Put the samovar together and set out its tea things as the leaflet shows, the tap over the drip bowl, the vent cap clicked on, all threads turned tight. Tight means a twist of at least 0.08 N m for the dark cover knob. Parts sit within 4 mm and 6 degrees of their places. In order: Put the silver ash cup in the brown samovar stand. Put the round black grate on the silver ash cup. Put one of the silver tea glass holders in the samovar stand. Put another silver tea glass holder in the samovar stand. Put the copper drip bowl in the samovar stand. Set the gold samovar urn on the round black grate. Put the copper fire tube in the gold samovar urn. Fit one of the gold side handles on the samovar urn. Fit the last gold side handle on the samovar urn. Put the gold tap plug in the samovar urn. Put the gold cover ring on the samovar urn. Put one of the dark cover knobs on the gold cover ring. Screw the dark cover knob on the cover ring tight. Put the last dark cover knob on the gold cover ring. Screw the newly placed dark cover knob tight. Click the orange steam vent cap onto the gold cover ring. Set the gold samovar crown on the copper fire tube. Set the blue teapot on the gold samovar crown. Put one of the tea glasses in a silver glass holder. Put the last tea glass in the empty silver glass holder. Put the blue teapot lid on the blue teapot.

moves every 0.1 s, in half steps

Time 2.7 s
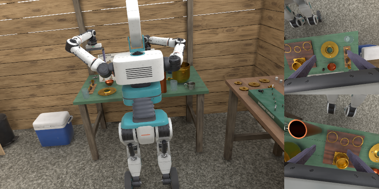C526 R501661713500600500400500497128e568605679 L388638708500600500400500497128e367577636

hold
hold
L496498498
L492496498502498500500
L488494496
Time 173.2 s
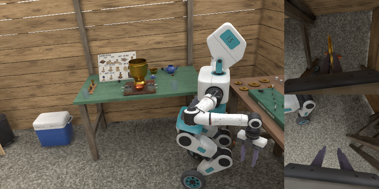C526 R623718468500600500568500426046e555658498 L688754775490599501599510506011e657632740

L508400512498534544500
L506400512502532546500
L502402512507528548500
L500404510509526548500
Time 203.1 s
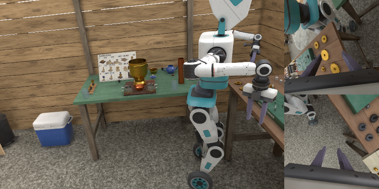C526 R623652468500600500568500426046e555591498 L714666677463579451524559577084e669602745

L574434467560520477500e603496445
Re502492500 L574428469558506467500e589478443
L570426471550496461500
L560430475538490462500
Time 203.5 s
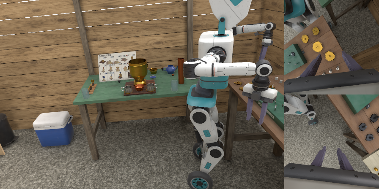C526 R623652468500600500568500426046e555590498 L729650670484598490536516592084e689599733

L548440479526490468500
L532460486516492476500
L518478490508494486500
L506490496
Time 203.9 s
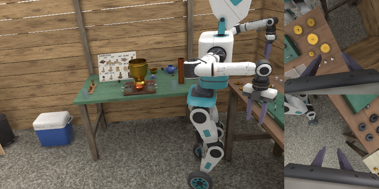C526 R623652468500600500568500426046e555590498 L735642667500600500531500595084e695595727

L502498500
hold
L500502500500500500500
B500500503
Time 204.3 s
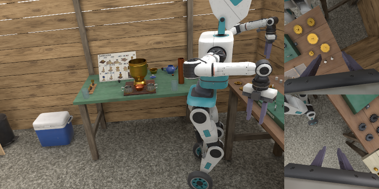C526 R623652468500600500568500426046e555590498 L736642668500600500531500595084e695595727

B500500513
B500500530
R502500502 L498500502 B500500546
R504500502 L498500504 B500500558
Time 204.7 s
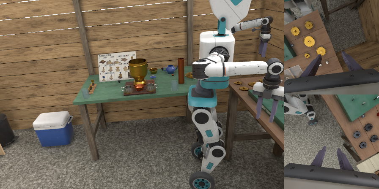C526 R636652470500600500573500432046e565590494 L731642678500600500523500597084e686595734

B500500564
B500500564
B500500559
B500500549
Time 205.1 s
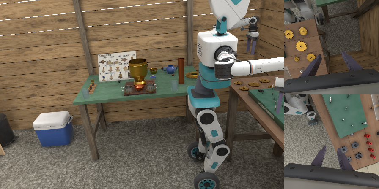C526 R664652478500600500585500447046e590590488 L718642700500600500505500600084e663595747

B500500535
R498500498 B500500517
L502500498 B497500504
R498500498 B492500498
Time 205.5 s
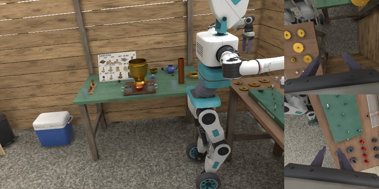C526 R672652482499600500588500453046e598590487 L712642707500600500498500600084e654595750

B484500499
B476500500
B468500500
B461500500
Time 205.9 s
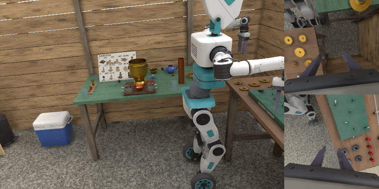C526 R661652481500600500588500453046e588590487 L701642707499600500498500600084e645595749

R498500500 B455500500
B449500500
B444500500
B440500501
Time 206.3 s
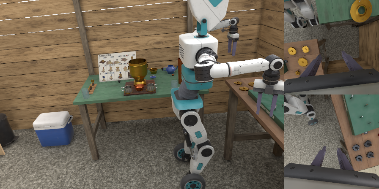C526 R637652481500600500588500453046e566590486 L677642706499600500498500600084e623595749

B436500501
B433500500
B431500500
B429500500
